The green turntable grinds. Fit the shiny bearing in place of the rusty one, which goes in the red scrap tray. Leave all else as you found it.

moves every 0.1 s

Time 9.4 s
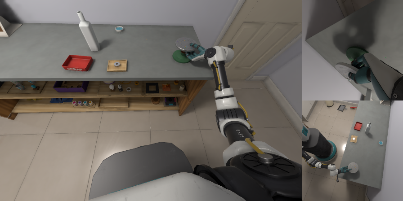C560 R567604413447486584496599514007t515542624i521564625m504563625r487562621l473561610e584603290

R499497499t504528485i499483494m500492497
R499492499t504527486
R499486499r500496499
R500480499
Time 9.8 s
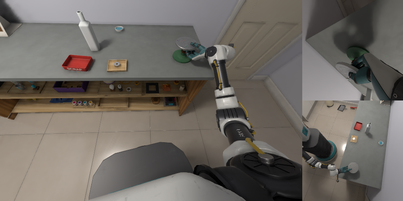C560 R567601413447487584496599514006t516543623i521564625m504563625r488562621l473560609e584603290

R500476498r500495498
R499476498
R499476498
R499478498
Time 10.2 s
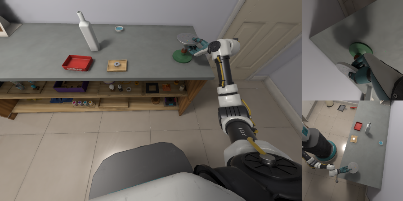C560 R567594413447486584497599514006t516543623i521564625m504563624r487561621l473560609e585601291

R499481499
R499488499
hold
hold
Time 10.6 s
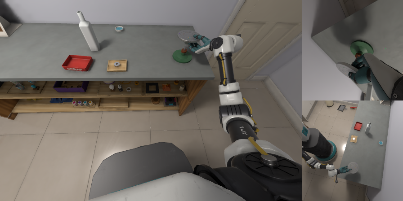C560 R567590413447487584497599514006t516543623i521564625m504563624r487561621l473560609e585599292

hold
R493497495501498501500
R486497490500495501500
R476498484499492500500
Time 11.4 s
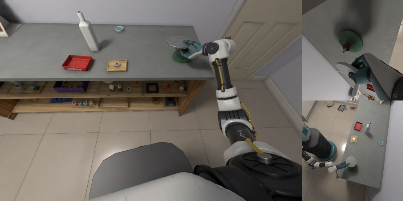C560 R550594402432489573494599510006t516543623i521564625m504563624r487561621l473560609e585603289

R463513476498488500500t503526487r500497499
R464516476498489500500
R466516478497489499500
R474520484495492496500
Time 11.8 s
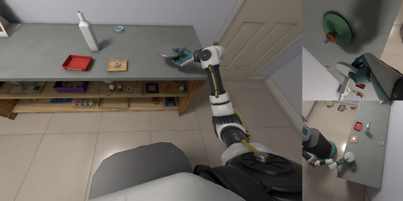C560 R536601393422493562494600505006t516542623i521564625m504563624r487561621l473560609e582608286

R484521491493495492500
R492523496492498490500
R496520498493499491500
R498516499496500494500
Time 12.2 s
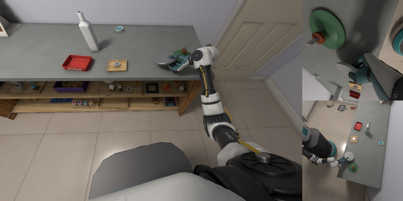C560 R533612392421509560507600495006t516542623i521564625m504563624r487561621l473560609e573611287

R499511499
R499505499
hold
hold
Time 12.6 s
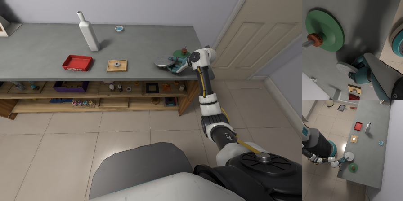C560 R533614392421510560508599494006t516542623i521564625m504563624r487561621l473560609e572612287

R500498498497500497500t501520491i500487496m501494498r501497499
R501499498495500495500t500507498i500495499m500498500r500499500
R501499498494500493500t500499500i500501500m500501500r500501500l500501500
R501501497495500493500t500497500i500503500m500503500r500503500l500504500
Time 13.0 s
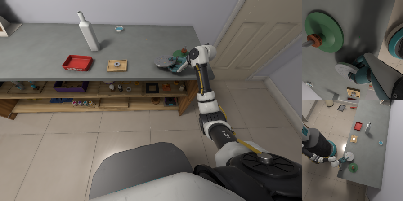C559 R534615392422519559515598489009t515541624i521565625m504564625r487562621l473561609e569612290

R505501495494500492500t500496500i500505500m500505500r500504500l500506500
R509501492494500492500t500485500i500509500m500508500r500506500l500508500
R515499487494500493500i500504500m500504500r500506500
R520498483495500493500i500499500m500500501r500506500l500505500
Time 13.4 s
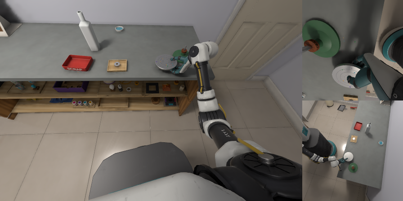C560 R538616388424531557525595481029t515527624i521572625m504571625r487569621l472570609e569611291

R525494479495500494500r500501500
R525489479496500495500m500498500
R520478483496500495500t500500501r500498500l500500501
R513468489496499495500l500499500
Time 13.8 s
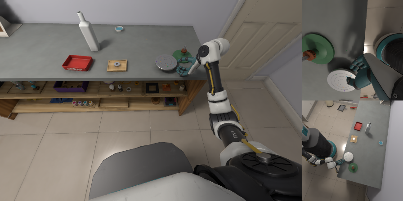C559 R547611381427540556532592476028t515525624i521569625m504568625r487569621l473572609e578608289

R506468494497499496500l500499500
R503476496498500497500l500499500
R501487497
hold
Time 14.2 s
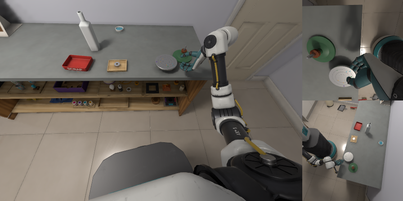C560 R549604380429544554535590473028t515526625i521568625m504568625r487569621l473571609e580604293

hold
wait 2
Rt500496501i500505502m500496498r500499500
Rt499484502i498518503m501484486r501489495l501495499
Rt500472501i496526501m502477469r502473475l505477488
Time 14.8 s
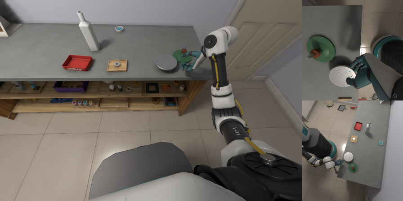C560 R549604380429544554535590473033t515520626i521576628m504562621r487566620l473570609e580603293

Rt500470498i495528497m502482459r502474458l507468469
Rt501477496i496520495m501492466r502485455l504477459
Rt500488497m501498484r501496474l501491468
Rm500499494l500500482
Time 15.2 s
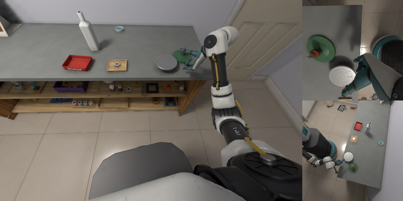C560 R549604380429544554535590473069t515489624i516603625m506543577r490540571l479538568e580603293

Rm500500497r500500498
R499498500t500506501i500494500r500501496l500501496
R501495505502499498500t500511501i500488500
R503492513504498496500t500515501i500488500
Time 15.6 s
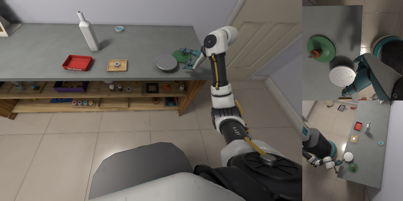C560 R549604380429544554535590474065t515492624i515599626m506543575r490540567l479539560e579603293

R507487523507497493500t500513500i500488500
R510485531509497490500t500512500i500494500
R512485536510497486500t500506500i500494500
R511488536509497484500t500501500i500499500
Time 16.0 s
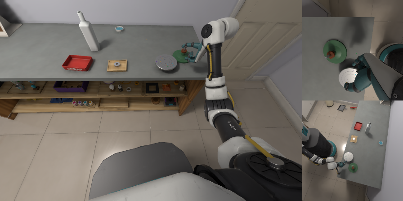C560 R553599392432547556548587485040t515509624i515585625m506543574r490540566l478539560e570600301

R510491533508497482500t500506500i500492500m500500499r500500499l501500499
R509494529506498481500t500502500i500499500m501500500r500501500l501500500
R508497524504498480500t500507500i500493500m500500499r500500499l500500499
R506499520502498479500t500499500i500502500m500500501r500500501l500499500
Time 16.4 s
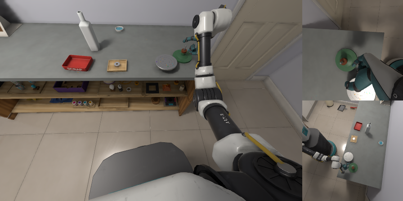C560 R558598405442558557568573495034t515512624i515580625m507543574r490540566l479539559e558594310

R505500516501498479500t500499500
R503501514500498479500
R502501512500498480500
R501501510499497480500l500501500
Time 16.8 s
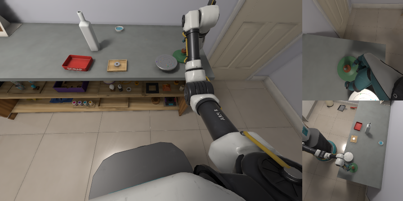C560 R560599411457572555585552498036t515512624i515582625m506543575r490540566l479538560e549590313

R501501509499497480500
R499500508498496480500
R497500507498495481500
R496499506498495481500
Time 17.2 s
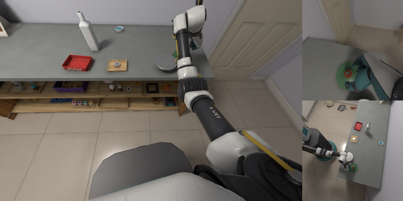C560 R561600414473581552595531501036t515512624i515582625m506543575r490540567l479539560e542587315

R494499506498494481500
R494499506498494482500
R494499505499495486500
R495498503499496489500
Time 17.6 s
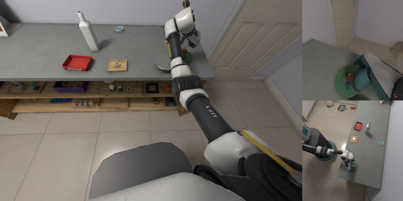C560 R560601417491588547599505509036t515512624i515582625m506543575r490540567l479539560e536585315

hold
hold
hold
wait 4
R500499498
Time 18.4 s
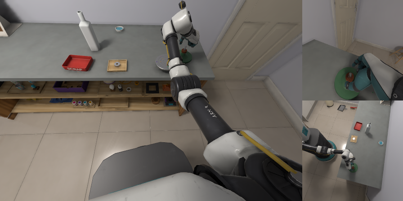C560 R559601418495588547599500511036t515512624i515582625m506543575r490540567l479539560e535585315

hold
hold
R500497499
hold
hold
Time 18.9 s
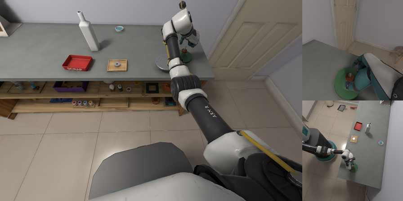C560 R559601417495588547599500511036t515512624i515582625m506543575r490540567l479539560e535585315

R500503499
R501509500
R502516500
R502518500
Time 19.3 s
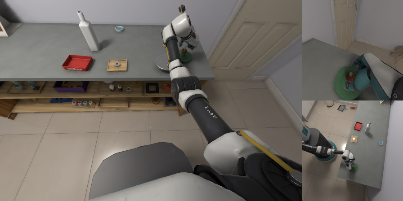C560 R560606418495588546599500511036t515512624i515582625m506543575r490540567l479539560e536586315

R501519499
R500517499
R499514498
R499511498
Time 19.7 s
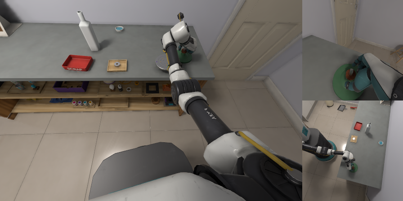C560 R560613418495588547599500511036t515512624i515582625m506543575r490540567l479539560e536588314

hold
hold
R499498499
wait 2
Rt500512500i500488500
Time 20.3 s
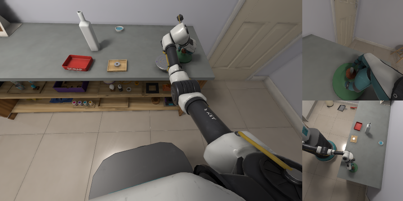C560 R560614418495588547599500511036t515512624i515582625m506543575r490540567l479539560e536589313

hold
Rt500511500i500488500
Rt500503500i500495500
Rt500503499i500495499m500500499r500500499
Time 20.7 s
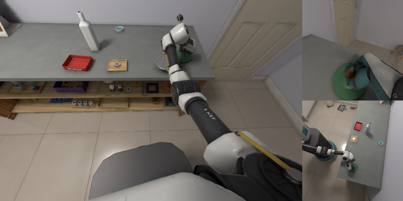C560 R560614418495588547599500511020t515522625i515571626m506543575r490540567l479539560e536589313

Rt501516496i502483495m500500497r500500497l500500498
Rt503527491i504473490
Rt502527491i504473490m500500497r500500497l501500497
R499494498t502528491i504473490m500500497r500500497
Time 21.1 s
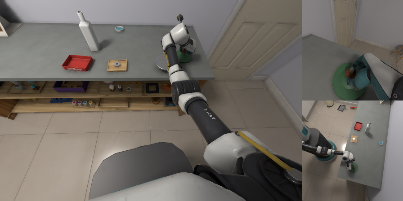C560 R560615418495588547599500511017t515524624i516569625m506543571r490540563l479539557e536589313

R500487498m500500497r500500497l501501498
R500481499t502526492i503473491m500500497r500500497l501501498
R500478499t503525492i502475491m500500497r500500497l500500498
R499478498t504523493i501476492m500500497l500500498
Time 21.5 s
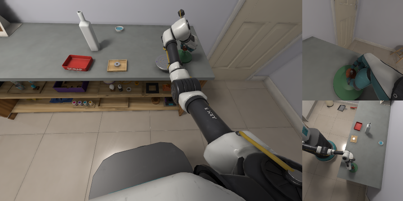C560 R560608418495588547599500511017t514524624i517568625m506544567r490540560l479540554e536587314

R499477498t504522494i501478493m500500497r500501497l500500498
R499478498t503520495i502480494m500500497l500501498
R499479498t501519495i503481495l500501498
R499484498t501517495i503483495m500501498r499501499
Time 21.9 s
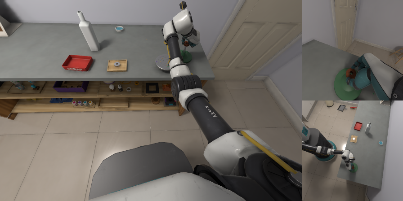C560 R560601418495588547599500511018t516524624i515569625m506544564r490541557l479541552e536585316

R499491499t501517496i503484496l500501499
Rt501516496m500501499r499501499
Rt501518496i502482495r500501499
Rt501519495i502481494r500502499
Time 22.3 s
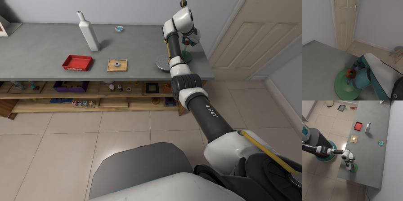C560 R560600418495588547599500511018t515523624i515569625m506545563r490542556l478542551e536584316

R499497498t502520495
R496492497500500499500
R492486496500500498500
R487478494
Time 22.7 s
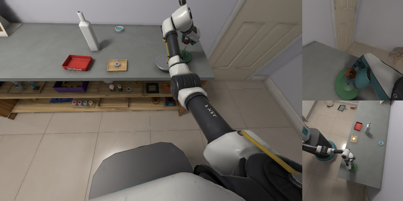C560 R559597417496588546599499511018t516523624i515568625m506545563r490543556l478542551e535583316

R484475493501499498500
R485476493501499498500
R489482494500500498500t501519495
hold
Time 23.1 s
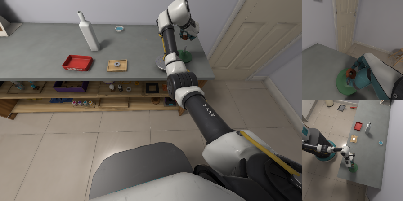C560 R554589415498588547599496511018t515523624i515568625m506545563r490543556l478542551e531582316

R497495498
hold
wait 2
B500502503
B501506513
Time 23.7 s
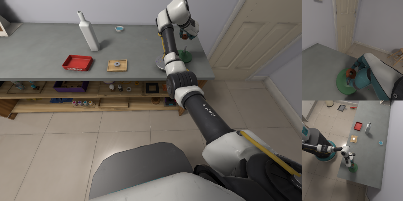C560 R553589415498588547599497511018t515523624i515568625m506545563r490543556l478542551e530581316

B503513527
B504520541
B505527553
B506532564
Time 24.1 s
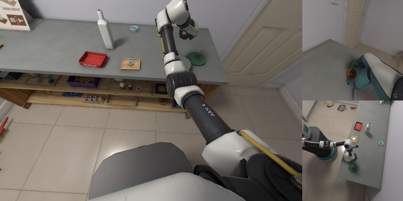C560 R553589415498588547599497512018t515523624i515568625m506545563r490543556l478542551e529581316

B507535571
B507537575
B506538576
B506538577
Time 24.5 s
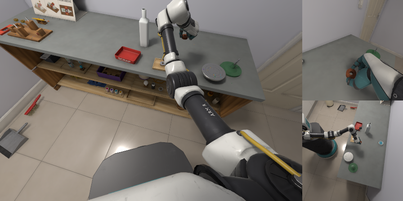C560 R553589415498588547599496511018t515523624i515568625m506545563r490543556l478542551e526581316

Rt500519495 B506536573
B506532565
B505527554
B504521543
